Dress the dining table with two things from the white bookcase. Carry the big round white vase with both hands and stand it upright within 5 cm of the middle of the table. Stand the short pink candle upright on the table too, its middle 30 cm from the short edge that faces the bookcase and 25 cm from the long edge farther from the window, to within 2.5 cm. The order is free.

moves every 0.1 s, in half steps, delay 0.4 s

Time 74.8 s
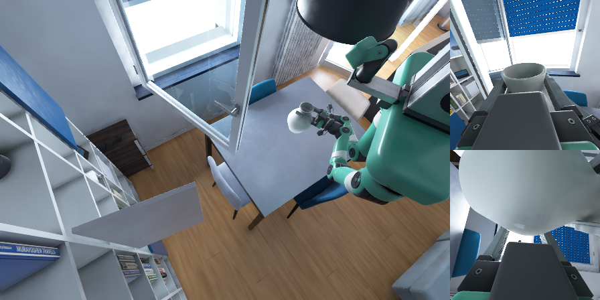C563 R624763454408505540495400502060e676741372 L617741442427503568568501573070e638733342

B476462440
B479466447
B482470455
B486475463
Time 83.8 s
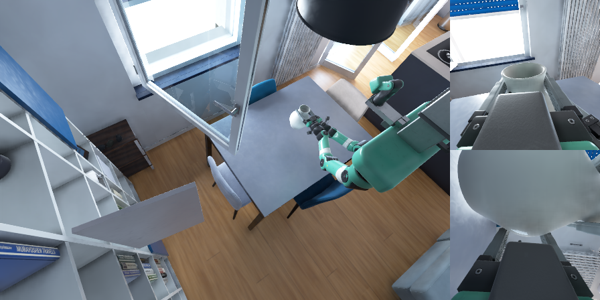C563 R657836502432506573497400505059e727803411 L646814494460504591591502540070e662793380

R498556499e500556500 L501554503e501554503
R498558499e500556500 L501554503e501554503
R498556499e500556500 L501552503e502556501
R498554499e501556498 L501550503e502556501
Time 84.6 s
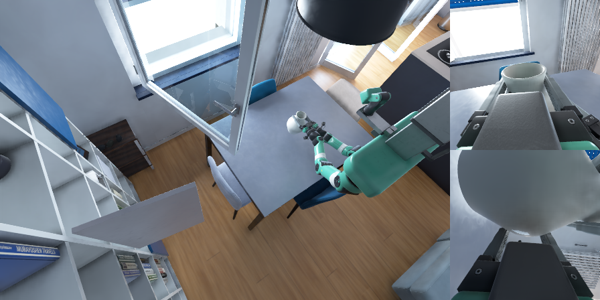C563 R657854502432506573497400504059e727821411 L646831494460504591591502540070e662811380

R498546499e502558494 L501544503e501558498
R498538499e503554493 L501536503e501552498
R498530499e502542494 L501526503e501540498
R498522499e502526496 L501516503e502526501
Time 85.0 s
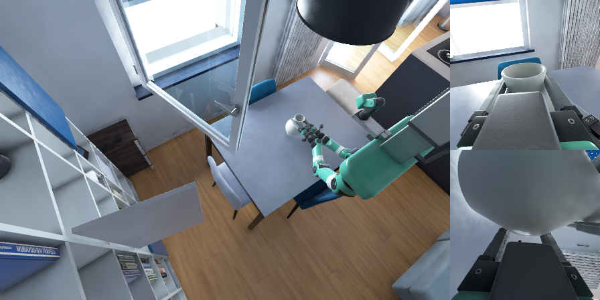C563 R657862502432506573497400504059e727830411 L646840494460504591591502540070e662820380

L501508503
hold
hold
hold
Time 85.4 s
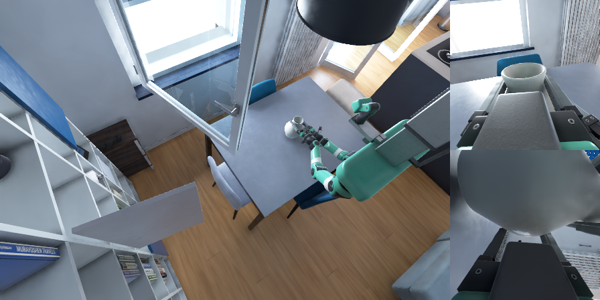C563 R657868502432506573497400504059e728838410 L646846494460504591592502540070e662828379

hold
R498504499 L501500503
R498508499 L501504503
R498510499 L501506503
R498512499 L501508503
R498512499 L501508503
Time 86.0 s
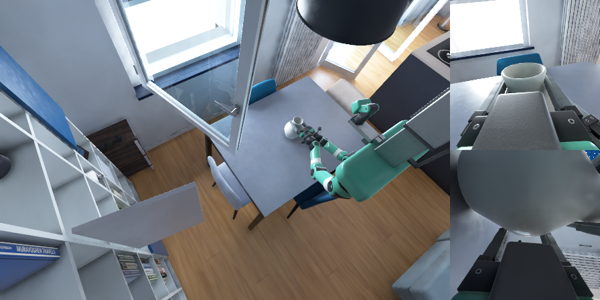C563 R657869502432506573497400504059e728840410 L646847494460504591592502540070e662830379

R498514499 L501510503
R498514499 L501510503
R498514499 L501510503
R498500499 L500498500
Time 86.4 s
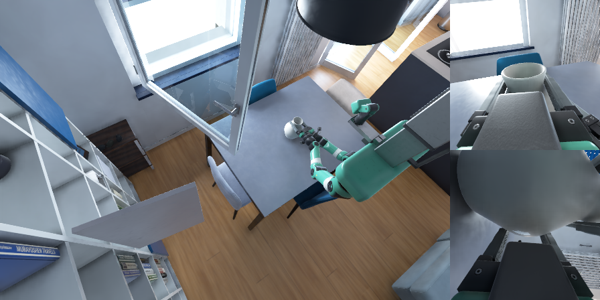C563 R657871502432505573497400504059e727840410 L646848494460504591591502540070e662829380

R500498496
hold
hold
hold
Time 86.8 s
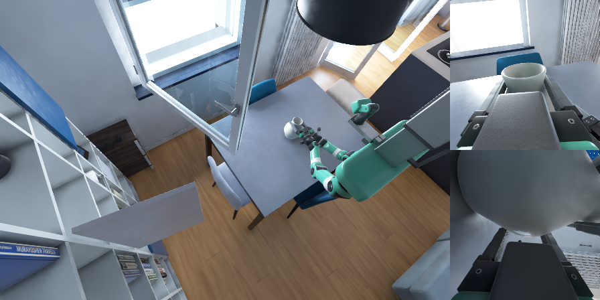C563 R657872503431505573497400504061e727839412 L646849495459503591591502541070e663829381

hold
R507500505
R513500512 L501500503500500500510
R514500514
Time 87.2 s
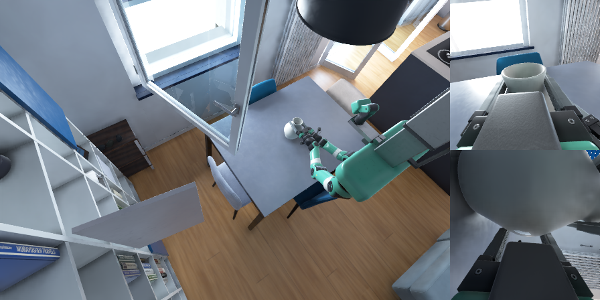C563 R657872502432506573497400505059e727840411 L646849494460504591592502540070e662829380

R509500510
hold
R502500501
R507498503 L502502494
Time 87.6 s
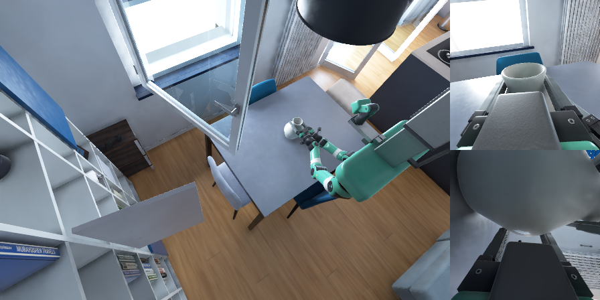C563 R658872503431506573496400504059e727840411 L646849494460504591592502540070e662829380

R513496505 L504500491
R522494505 L508498480
R528490501 L512498470
R533484498 L519492460
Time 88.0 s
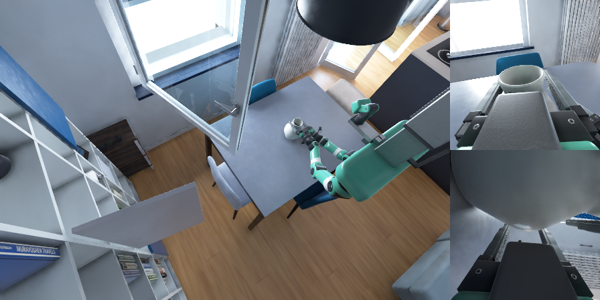C563 R659872504431506573496400504059e727839412 L646849495460504591592502540080e663829380

R535476495 L522484453
R539464490 L523470449
R539456484 L523458449
R541448480 L523444453
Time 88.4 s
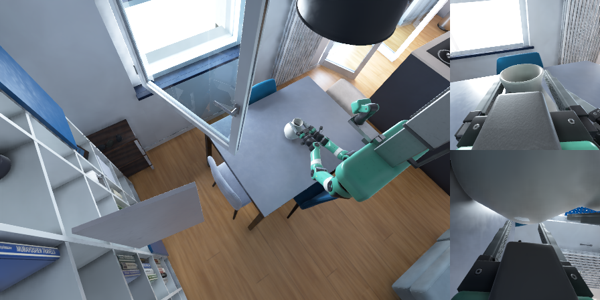C563 R662871505431506573496400504059e729840411 L647849492460504591592502540080e663831377

R539444479 L520436461
R528456485 L514450476
R516474492 L507470488
hold
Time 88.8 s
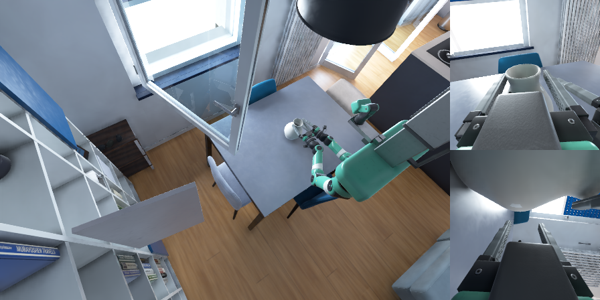C563 R667866503431506572496400504059e733842406 L650845485460504591592502540080e663836369

hold
hold
hold
hold
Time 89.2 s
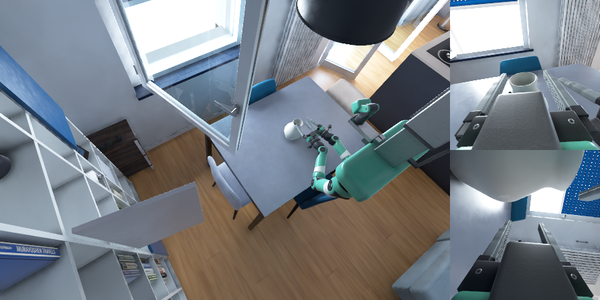C563 R672859500431506573496400504059e736843400 L653837480460504592592502540080e663838364

hold
R500498500 L500498500
R500494500e500494500 L500494500e500494500
R500486500e500486500 L500486500e500486500
R500478500e500476500 L500478500e500476500
R500468500e500468500 L500470500e500468500
R500460500e500460500 L500460500e500460500
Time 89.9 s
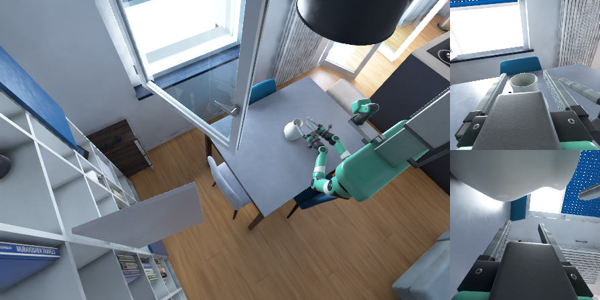C563 R672858500431506573496400504059e736843399 L653837479460504591592502540080e663838364

R500452500e500452500 L500452500e500452500
R500444500e501446498 L500444500e500446500
R500436500e501444498 L500436500e500442500
R500430500e501442498 L500432500e500442500
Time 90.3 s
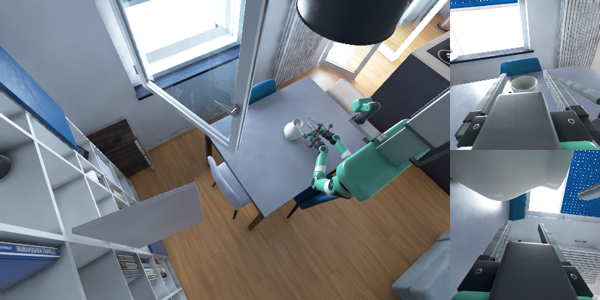C563 R672855500431506573496400504059e736840399 L653834479460504591592502540080e663835364

R500432500e501442498 L500432500e500442500
R500438500e501442498 L500438500e500442500
R500442500e500442500 L500442500e500442500
R500444500e500442500 L500444500e500442500
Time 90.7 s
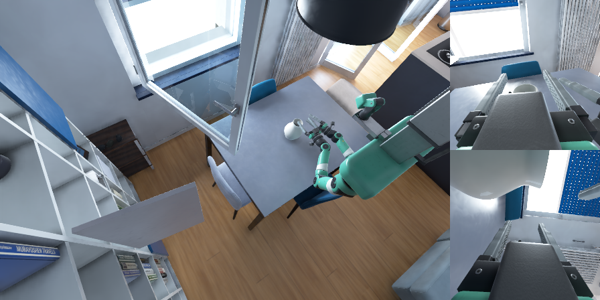C563 R672847500431506573496400504059e736832399 L653825479460504591592502540080e663827364

R500444500e500442500 L500444500e500442500
R500442500e500442500 L500442500e500442500
R500440500e500442500 L500440500e500442500
R500442500e500442500 L500442500e500442500
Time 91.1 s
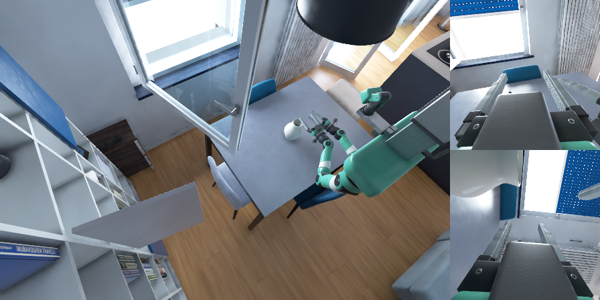C563 R672837500431506573496400504059e736823399 L653815479460504591592502540080e663818364

R500442500e500442500 L500442500e500442500
R500444500e500442500 L500444500e500442500
R500442500e500442500 L500442500e500442500
R500442500e500442500 L500442500e500442500
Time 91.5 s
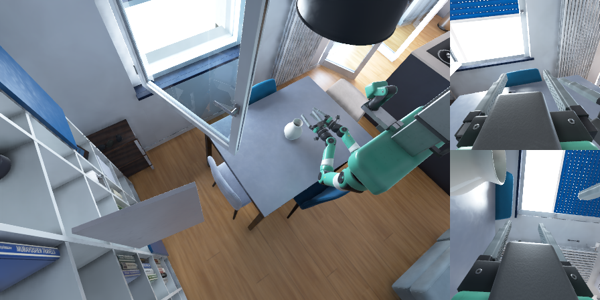C563 R672827500431506573496400504059e736814399 L653806479460504591592502540080e663809364

R500444500e500442500 L500444500e500442500
R500442500e500442500 L500442500e500442500
R500442500e500442500 L500442500e500442500
R500442500e500442500 L500442500e500442500
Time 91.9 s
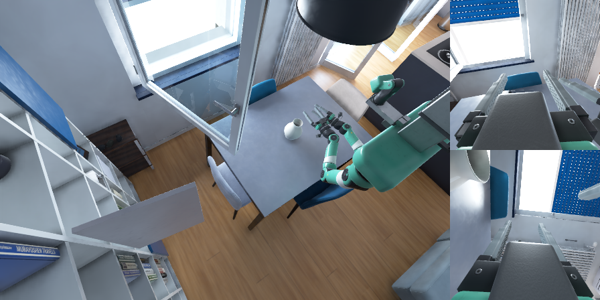C563 R672818500431506573496400504059e736805399 L653796479460504591592502540080e663799364

R500440500e500442500 L500442500e500442500
R500442500e500442500 L500442500e500442500
R500440500e500442500 L500442500e500442500
R500444500e500442500 L500442500e500442500
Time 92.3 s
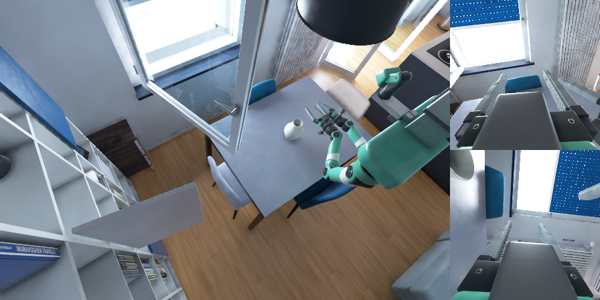C563 R672809500431506573496400504059e736795399 L653787479460504591592502540080e663790364

R500442500e500442500 L500442500e500442500
R500442500e500442500 L500442500e500442500
R500440500e500442500 L500440500e500442500
R500442500e500442500 L500442500e500442500
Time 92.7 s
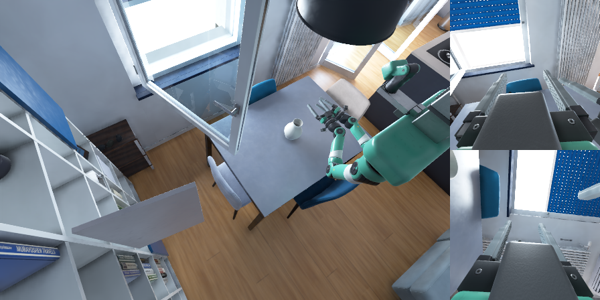C563 R672800500431506573496400504059e736786399 L653778479460504591592502540080e663781364

R500442500e500442500 L500442500e500442500
R500444500e500442500 L500444500e500442500
R500444500e500442500 L500442500e500442500
R500442500e500442500 L500442500e500442500
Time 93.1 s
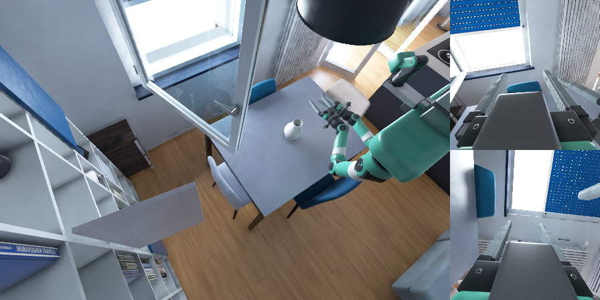C563 R672790500431506573496400504059e736777399 L653769479460504591592502540080e663772364

R500440500e500442500 L500442500e500442500
R500440500e500442500 L500442500e500442500
R500444500e500442500 L500444500e500442500
R500444500e500442500 L500444500e500442500
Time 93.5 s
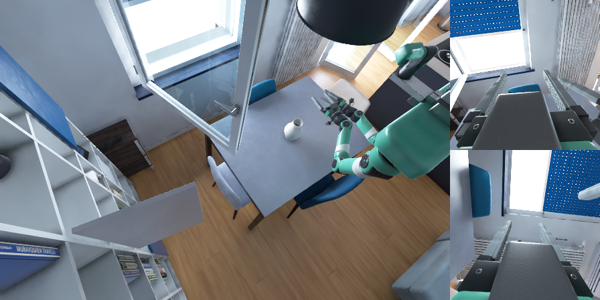C563 R672781500431506573496400504059e736768399 L653759479460504591592502540080e663762364

R500446500e500442500 L500446500e500442500
R500450500e499442502 L500450500e500442500
R500458500e499446502 L500458500e500446500
R500466500e499458502 L500466500e500458500
